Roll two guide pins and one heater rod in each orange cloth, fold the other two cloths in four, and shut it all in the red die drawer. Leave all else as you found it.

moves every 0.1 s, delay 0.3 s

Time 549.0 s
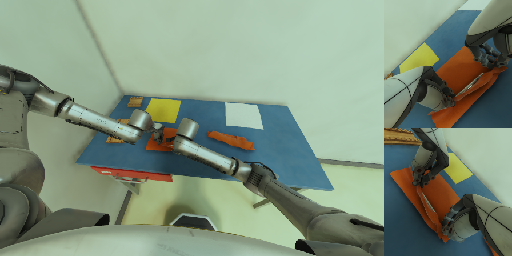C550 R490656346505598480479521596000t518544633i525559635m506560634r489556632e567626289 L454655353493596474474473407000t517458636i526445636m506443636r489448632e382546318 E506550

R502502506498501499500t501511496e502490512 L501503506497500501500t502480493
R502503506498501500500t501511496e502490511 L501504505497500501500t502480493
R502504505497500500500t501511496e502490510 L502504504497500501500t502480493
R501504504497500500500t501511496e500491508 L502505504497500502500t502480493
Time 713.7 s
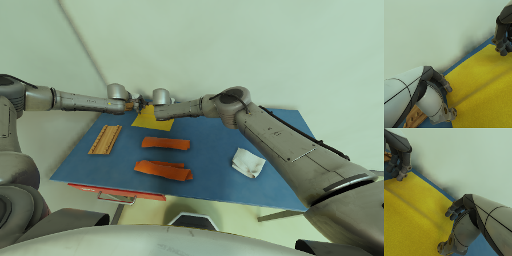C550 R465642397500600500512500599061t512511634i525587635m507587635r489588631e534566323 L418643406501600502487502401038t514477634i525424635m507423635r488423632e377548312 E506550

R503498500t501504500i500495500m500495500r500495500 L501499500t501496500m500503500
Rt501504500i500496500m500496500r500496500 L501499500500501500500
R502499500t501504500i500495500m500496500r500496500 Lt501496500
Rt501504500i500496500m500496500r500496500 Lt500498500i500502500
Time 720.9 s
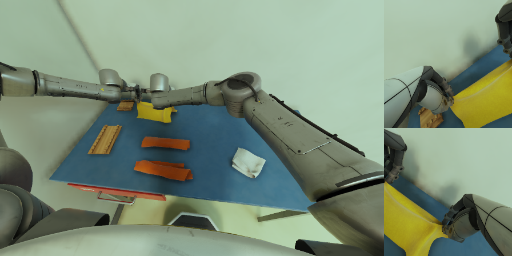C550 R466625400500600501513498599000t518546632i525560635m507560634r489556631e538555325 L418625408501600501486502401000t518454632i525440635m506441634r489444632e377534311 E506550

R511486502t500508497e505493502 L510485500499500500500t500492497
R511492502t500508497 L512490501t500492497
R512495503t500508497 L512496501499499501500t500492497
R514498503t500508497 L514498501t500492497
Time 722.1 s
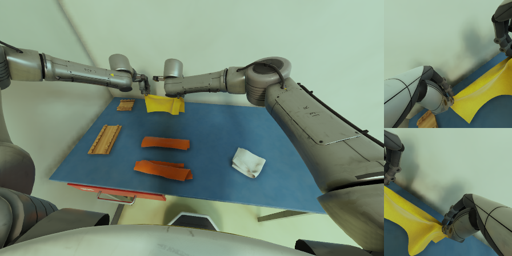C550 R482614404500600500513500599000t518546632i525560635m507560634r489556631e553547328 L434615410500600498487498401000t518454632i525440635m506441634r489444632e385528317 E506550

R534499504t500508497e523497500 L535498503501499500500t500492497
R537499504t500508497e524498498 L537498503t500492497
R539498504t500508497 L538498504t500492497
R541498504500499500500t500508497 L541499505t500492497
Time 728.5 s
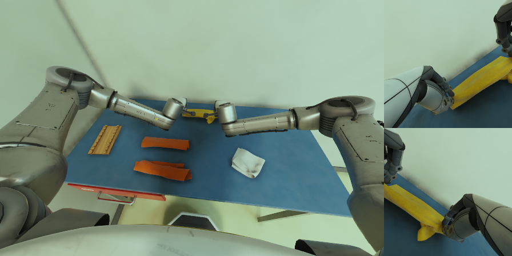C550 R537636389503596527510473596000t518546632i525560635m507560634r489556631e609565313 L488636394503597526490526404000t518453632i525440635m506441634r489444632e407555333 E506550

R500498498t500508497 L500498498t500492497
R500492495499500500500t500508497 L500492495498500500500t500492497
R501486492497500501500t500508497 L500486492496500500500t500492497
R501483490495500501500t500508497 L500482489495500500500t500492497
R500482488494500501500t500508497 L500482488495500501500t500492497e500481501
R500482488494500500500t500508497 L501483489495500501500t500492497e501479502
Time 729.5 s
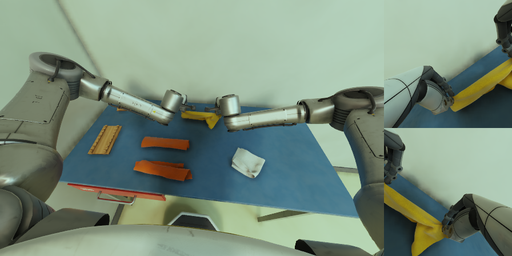C550 R537627383502598518510482598000t518546632i525560635m507560634r489556631e612558313 L488627388502599517490517402000t518453632i525440635m506441634r489444632e406546333 E506550

R503483486495500500500t500508497 L502483486495500501500t500492497
R503486486495500500500t500508497 L502485486495500500500t500492497
R502489485495500500500t500508497 L502488485495500500500t500492497
R502491484496500500500t500508497 L503492483496500501500t500492497
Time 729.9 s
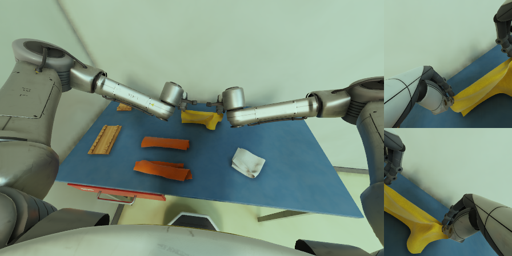C550 R538619376501599510510490599000t518546632i525560635m507560634r489556631e615549311 L489619382501600508490508401000t518454632i525440635m506441634r489444632e405537332 E506550

R502494483497500500500t500508497 L502494483497500501500t500492497
R503496481497500500500t500508497e505493497 L502495482497500501500t500492497e502492500
R502496480497500500500t500508497 L503496480497500500500t500492497e502492500
R502496479497500500500t500508497 L503497479498500500500t500492497
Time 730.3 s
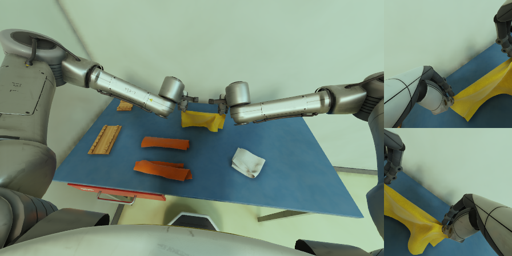C550 R539616371500600505510495599000t518546632i525560635m507560634r489556631e617546310 L490616376501600503490503401000t518454632i525440635m506441634r489444632e405534331 E506550

R502498480t500508497 L502498480498500500500t500492497
R502499487t500508497 L501498486t500492497
R500499494499500500500t500508497 Lt500492497
Rt500508497 Lt500492497
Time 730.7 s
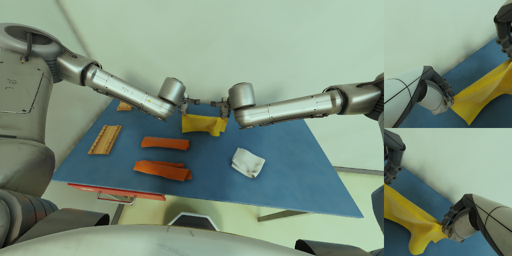C550 R540614362500600501510499599000t518546632i525560635m507560634r489556631e620543308 L491615368501600500490500400000t518454632i525440635m506441634r489444632e405531331 E506550

Rt500508497 Lt500492497
Rt500508497 Lt500492497
R500499499t500508497 Lt500492497
Rt500508497 Lt500492497
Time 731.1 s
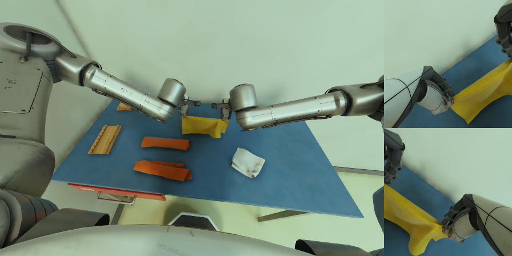C550 R540614360500600500510500599000t518546632i525560635m507560634r489556631e621543307 L491615365501600499490499400000t518454632i525440635m506441634r489444632e405531331 E506550

Rt500508497 Lt500492497
Rt500508497 L499499499t500492497
Rt500508497 Lt500492497
Rt500508497 Lt500492497
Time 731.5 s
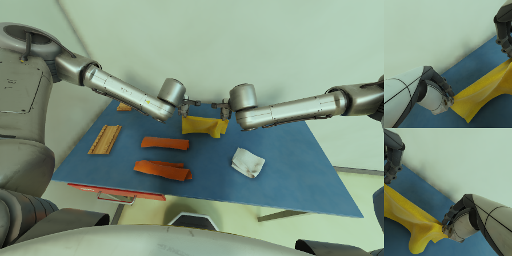C550 R540614360500600500510500599000t518546632i525560635m507560634r489556631e621543307 L491615365501600499490499401000t518454632i525440635m506441634r489444632e405531331 E506550

Rt500508497 Lt500492497
Rt500508497 Lt500492497
Rt500508497 Lt500492497
Rt500508497 Lt500492497
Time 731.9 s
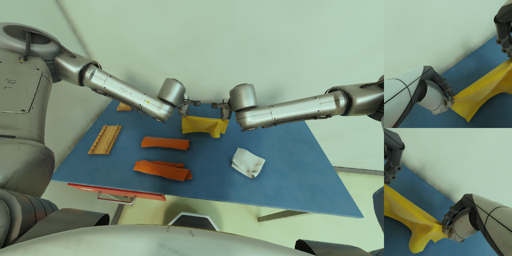C550 R540614360500600500510500599000t518546632i525560635m507560634r489556631e621543307 L491614365501600499490499401000t518454632i525440635m506441634r489444632e405531331 E506550

Rt500508497 Lt500492497
Rt500508497 Lt500492497
Rt500508497 Lt500492497
Rt500508497 Lt500492497
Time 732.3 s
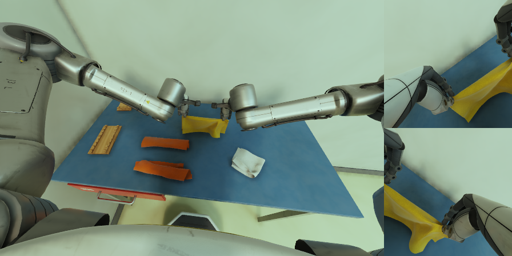C550 R540614360500600500510500599000t518546632i525560635m507560634r489556631e621543307 L491614365501600499490499400000t518454632i525440635m506441634r489444632e405531331 E506550

Rt500508497 Lt500492497
R500501500t500508497 L500501500t500492497
R500506505499500500500t500508497 L500506504499500501500t500492497
R501511509t500508497 L501511509498500501500t500492497
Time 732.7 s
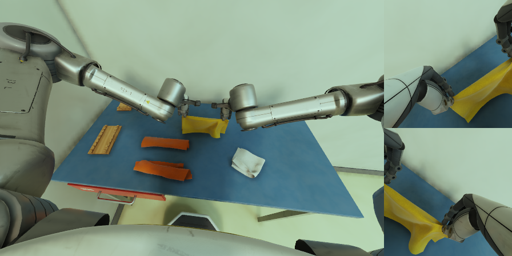C550 R540614360500600500510500599000t518546632i525560635m507560634r489556631e621543307 L491614365501600499490499400000t518454632i525440635m506441634r489444632e405531331 E506550

R501512511498500501500t500508497 L501512511498500500500t500492497
R502511511t500508497 L502511511t500492497
R501509511499500500500t500508497 L501509511499500500500t500492497
R501509511499500500500t500508497e494504505 L501508512499500500500t500492497
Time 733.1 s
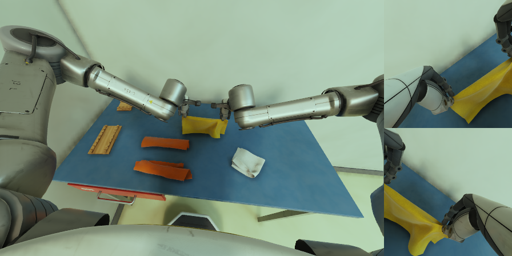C550 R540618363500600499510501599000t518546632i525560635m507560634r489556631e620545308 L491618368500600497490496401000t518454632i525440635m506441634r489444632e406533332 E506550

R501509512499500500500t500508497e493502506 L501509512499500500500t500492497
R502509512499500500500t500508497 L501510512498500500500t500492497
R502509512499500501500t500508497 L501510512t500492497
R501509512499500501500t500508497 L501509512499500500500t500492497
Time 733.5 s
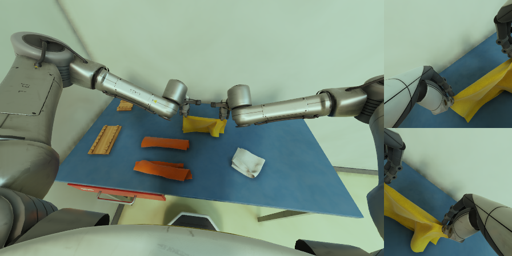C550 R541623368500600496510504599000t518546632i525560635m507560634r489556631e618547309 L492622374500600495490495401000t518454632i525440635m506441634r489444632e408536333 E506550

R501509512499500500500t500508497 L501509511499500500500t500492497e510505504
R501509512499500500500t500508497 L501509512499500500500t500492497
R502510512499500500500t500508497 L501509512499500500500t500492497
R502510511499500500500t500508497 L502510511499500500500t500492497
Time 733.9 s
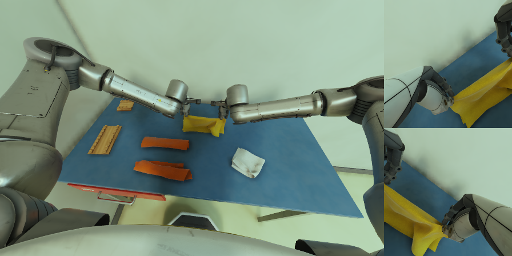C550 R541627374499600494510506599000t518546632i525560635m507560634r489556631e616549310 L492627379500600492490492401000t518454632i525440635m506441634r489444632e410539334 E506550

R501509512499500500500t500508497 L502509512499500500500t500492497
R501509512499501500500t500508497 L501509512t500492497
R501509512499500500500t500508497 L501509512499500500500t500492497
R501508512499500500500t500508497 L501508512t500492497
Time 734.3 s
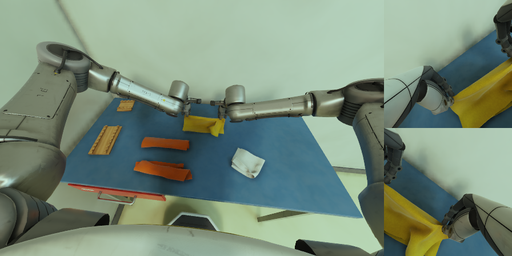C550 R542632379499600491510509599000t518546632i525560635m507560634r489556631e614552312 L493632384499599489490489401000t518454632i525440635m506441634r489444632e414541335 E506550

R502508512t500508497 L501507512499500500500t500492497
R501508512499500501500t500508497 L501508512t500492497
R502508513t500508497 L501508513499500500500t500492497
R502507513500500500500t500508497 L501508513t500492497e513506504
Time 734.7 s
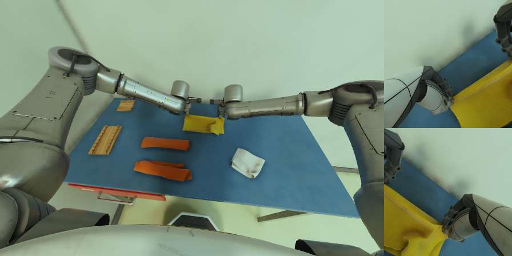C550 R543636385499599489510511599000t518546632i525560635m507560634r489556631e610554314 L494637390499599488490488401000t518454632i525440635m506441634r489444632e417544336 E506550

R501507513499500500500t500508497e487504507 L501508513499500500500t500492497
R501507514t500508497e486504507 L501507513t500492497
R501506514t500508497e486505507 L501506513t500492497
R502507513500500500500t500508497 L501506513500500501500t500492497
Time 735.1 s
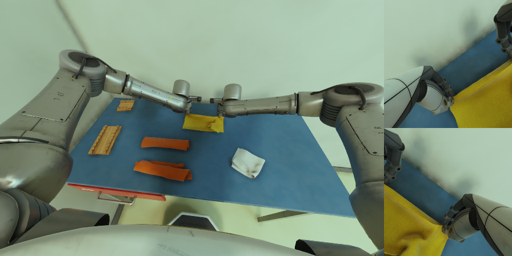C550 R543640392498599487510513599000t518546632i525560635m507560634r489556631e606557316 L494640397499599485490485402000t518454632i525440635m506441634r489444632e422547338 E506550

R502505513t500508497 L502506514t500492497
R502505513t500508497 L502505514500500500500t500492497
R502505514t500508497 L501505514t500492497
R501504512t500508497 L501503511t500492497
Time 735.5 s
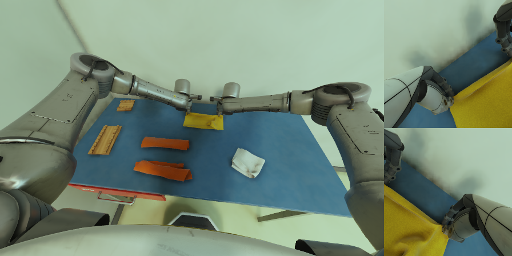C550 R544643397498599486510514599000t518546632i525560635m507560634r489556631e603558318 L495643402498599485490484402000t518454632i525440635m506441634r489444632e426549338 E506550

Rt500508497 L500501506t500492497
Rt500508497 Lt500492497
Rt500508497 Lt500492497
R500499499t500508497 Lt500492497
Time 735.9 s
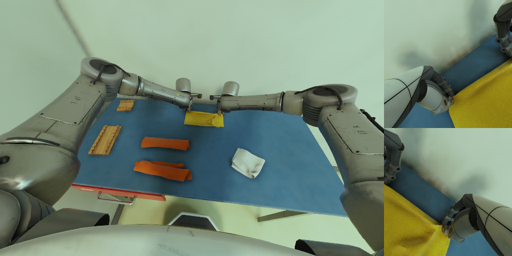C551 R545646403498599486510514599000t518546632i525560635m507560634r489556631e598560319 L495646408499599484490484402000t518453632i525440635m506441634r489444632e430552339 E506550

Rt500508497 Lt500492497
Rt500508497 Lt500492497
Rt500508497 Lt500492497
Rt500508497 Lt500492497
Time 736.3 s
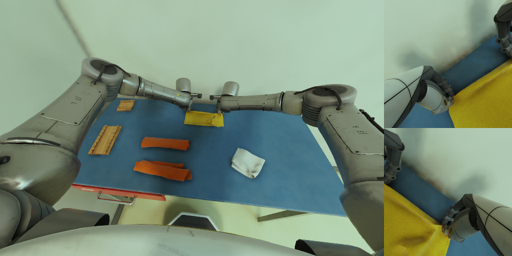C550 R545646403498599486510514599000t518546632i525560635m507560634r489556631e598561320 L495646408499599485490485402000t518453632i525440635m506441634r489444632e430552339 E506550

R500498499501500499500t500505498i499495498m500499500r500501500 L500499499501500500500t500495498i499505498m500500499r500499500
R500498500502500499500t499499500i499498499m500500501r500504500 L500498500502500500500t499501500i499502499m501499500r500496500
R500499501503500500500t498490502i500505501m500505501r500510500 L500498501503500500500t498510502i499496500m501494501r500491500
R500499501503500500500t499493502i500502501m500503501r500506500 L500499501503500499500t498508502i500498500m500496501r500494500
R500498500503500500500t498490502i501506501m500505500r500507500 L500499500503500499500t498511502i500494501m500494501r500493500
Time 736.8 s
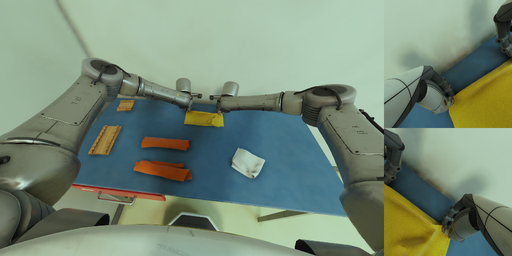C550 R545645404499599487510513599000t518546632i525560635m507560635r489557631e598561319 L496646409499599485490485402000t518454632i525440635m506441634r489444632e430553339 E506550

R500498500503500500500t500498501i500501500m500501500r500501500 L500499500504500500500t499503501i500498501m500498501r500498500
R500498500504500499500t499496500i500504500m500504500r500504500 L500498500504500500500t499505500i500496500m500496500r500495500
R500499500503500499500t500501500i500500499m499500500r500499500 L500498500503500499500t500500499i500500499m500499500r500499500
R500499500503500500500t500497500i500503500m500503500r500503500 L500498501503500499500t499503500i500497500m500497500r500496500
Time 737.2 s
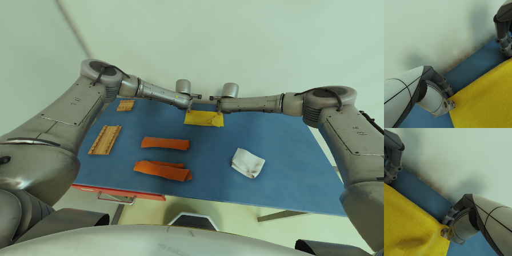C551 R545645405499600492510508599011t516537634i525564636m507564635r489565631e599562319 L496645410499599490490490401012t516464634i525436635m506436635r489435632e429553339 E506550

R500499501503500500500t500499500i500501500m499500500r499500500 L500499501503500500500t500501500i500499500m500499500r500499500
R501498501503500500500t499496500i500504501m500504500r500504500 L500499501503500500500t499504500i500495500m500496500r500496500
R500498501503500500500t499494500i500506500m500506500r500506500 L500498500503500499500t499507500i500493500m500493500r500494500
Rt499492500i500508500m501509500r500509500 Lt499508500i500492500m500492500r500493500
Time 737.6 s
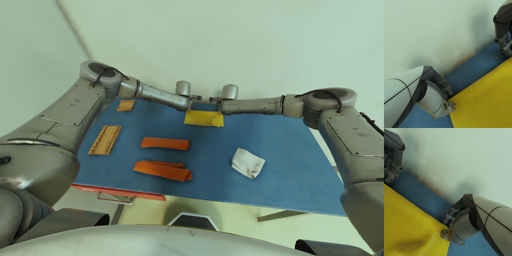C550 R545645406499600496510504599015t516535635i525566635m506566635r489567631e599563318 L496645411500600495490495401017t516466634i525433635m506433635r488432632e428554338 E506550

R500499499501500500500 L499499499501500500500
hold
Rm500501500
R500498499
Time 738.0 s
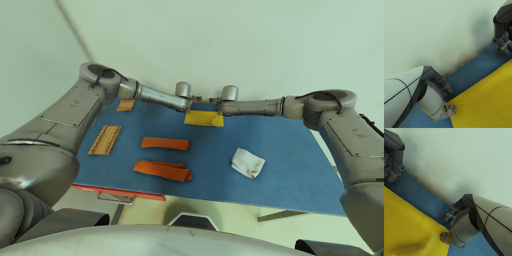C550 R545645406500600499510501599029t515528635i525573635m507574635r488574631e600564318 L496645411500600498490498401031t515473634i525426635m506425635r488425632e427555338 E506550

R500491498500499500500 L500493498
R500481498500497500500e502486502 L500487497
R500477497500496500500 L499487495500502500500e501491502
R500480496500494499500 L499493493500504500500
R500484496500490499500 L499496489500506500500
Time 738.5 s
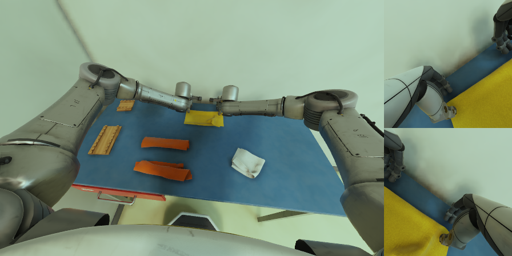C551 R545644406500600500509500600033t515526635i525575636m507576635r488576631e601563318 L496644411500600498490498401034t514475634i525424635m506424635r488424632e427555338 E506550

R499489495499486500500 L499500484500508500500
R499490494498483500500 L499500482500508500500
R498490492498482500500 L499500480500508500500
R498490490498482500500 L499499480500509500500
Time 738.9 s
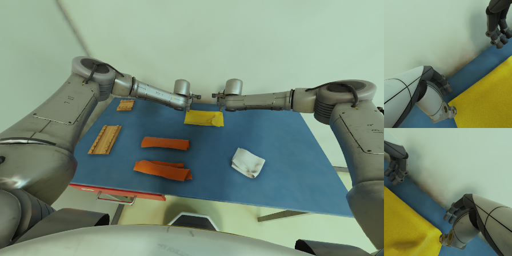C550 R545635406501600500500500600033t515526635i525575636m507576635r488576631e604556317 L496640409500600498485498401034t514475634i525424635m506424635r488424632e424551338 E506550

R498491489498483500500 L500499482500509500500
R497493489498483499500 L500501485499507500500e496499499
R497494489499483499500e498484501 L500504489499504500500e500501500
R496494488499482500500 L499507493500502500500e501504500
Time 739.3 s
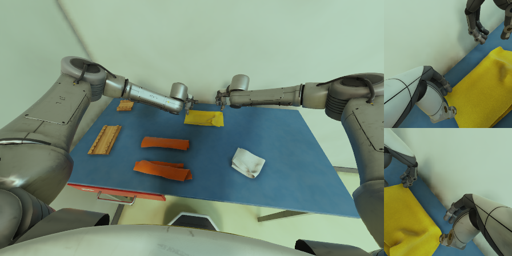C550 R544631403501600498474503596033t515526635i525575636m507576635r488576631e607550316 L495641401500600499472499404034t514475634i525424635m506424635r488424632e418551336 E506550

R497496488498482500500 L499509495
R496498488498483499500 L500508496500501500500
R495498489498483499500 L500506498
R494500488498482498500 L500505499
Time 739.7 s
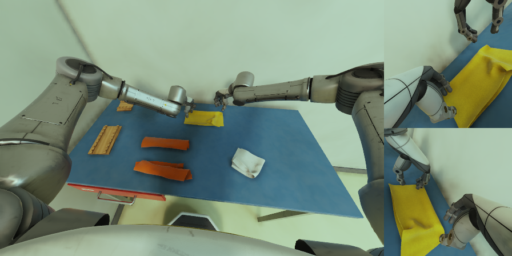C550 R543629398503600496450505586033t515526635i525575636m507576635r488576631e608544315 L495643397499600498465498406034t514475634i525424635m506424635r488424632e416551336 E506550

R492500487499482498500 L500504499
R490501486499483498500
R489503486498483498500
R489504487498482498500
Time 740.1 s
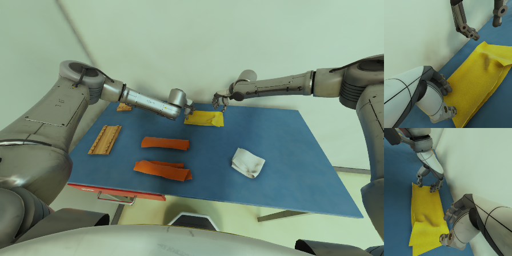C550 R542629394506600495429508570033t515526635i525575636m507576635r488576631e607540316 L495646396499600498465498406034t514475634i525424635m506424635r488424632e416553336 E506550

R489505487499482498500
R490505488499483498500e489511507
R491505489499483498500
R492506491499483498500
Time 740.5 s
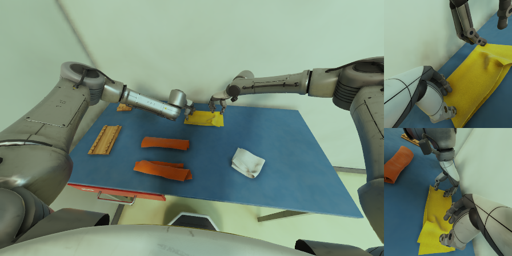C550 R537631388510599495412511546033t515526635i525575636m507576635r488576631e605544317 L496647396499600498465498406034t514475634i525424635m506424635r488424632e416554336 E506550

R494507493499484498500
R495509495499487498500
R496511496499490498500
R498509497500494498500
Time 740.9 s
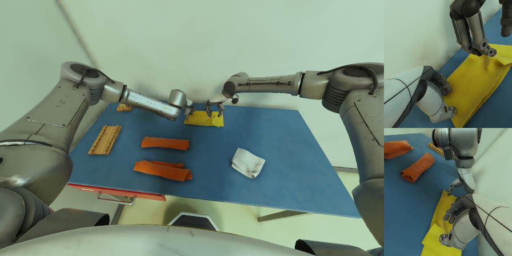C550 R534633385514599497404514526033t515526635i525575636m507576635r488576631e603547319 L496647396499600498465498406034t514475634i525424635m506424635r488424632e416554336 E506550

hold
hold
hold
R500506498 L500500499
